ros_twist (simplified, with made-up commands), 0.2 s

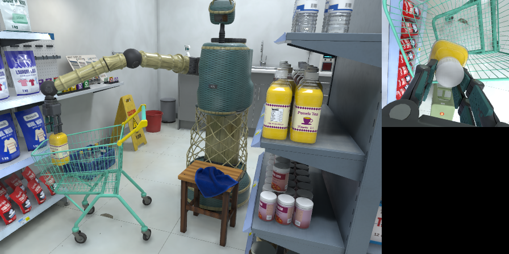R 905 -696 717, 2 1 -100, -4 100 0, 40. Base. Camera 1953 557 1195, -89 -36 -29, -38 92 2

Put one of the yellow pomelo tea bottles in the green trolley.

twist: {linear: {x: 0.001, y: 0.001, z: -0.228}, angular: {x: 0.00, y: 0.00, z: 0.00}}
gripper: {position: 0.030}
cmd_vel: {linear: {x: 0.000, y: 0.000}, angular: {z: 0.00}}
